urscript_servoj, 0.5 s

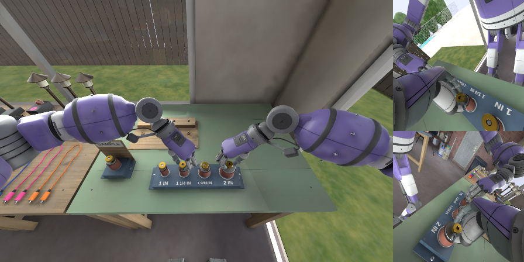R joints 79 58 -72 116 97 -61 -48, 379 -121 99, 0 0 -100, -10 99 0, 23, tips 14 28 124, 24 67 125, 6 65 125, -10 41 58. L joints 94 42 -87 107 105 -65 -61, 378 49 99, 0 1 -100, 46 89 1, 24, tips 16 -28 124, 24 -66 125, 6 -67 125, -10 -42 58. Torso joints 461. Base. Head 0 48. Camera 151 0 527, 67 0 -74, 0 -100 0
servoj([1.3849, 1.0158, -1.2527, 2.0199, 1.6920, -1.0627, -0.8432]) # right
rq_move(194) # right
set_thumb([0.014, 0.028, 0.124]) # right
set_index([0.024, 0.067, 0.125]) # right
set_middle([0.006, 0.065, 0.125]) # right
set_ring([-0.010, 0.041, 0.058]) # right
servoj([1.6329, 0.7329, -1.5169, 1.8602, 1.8405, -1.1278, -1.0660]) # left
rq_move(192) # left
set_thumb([0.016, -0.028, 0.124]) # left
set_index([0.024, -0.066, 0.125]) # left
set_middle([0.006, -0.067, 0.125]) # left
set_ring([-0.010, -0.042, 0.058]) # left
set_torso([0.461])
set_base([0.000, 0.000, 0.0000])
set_head([-0.0009, 0.8371])

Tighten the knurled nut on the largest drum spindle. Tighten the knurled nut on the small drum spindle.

servoj([1.5096, 0.7103, -1.3119, 1.7024, 1.8740, -1.6400, -1.6687]) # right
rq_move(193) # right
set_thumb([0.015, 0.029, 0.124]) # right
set_index([0.024, 0.066, 0.125]) # right
set_middle([0.006, 0.065, 0.126]) # right
set_ring([-0.010, 0.040, 0.067]) # right
servoj([1.4252, 0.9007, -1.3925, 2.2469, 1.0048, -0.9609, 0.2616]) # left
rq_move(193) # left
set_thumb([0.015, -0.029, 0.124]) # left
set_middle([0.006, -0.066, 0.125]) # left
set_ring([-0.010, -0.040, 0.066]) # left
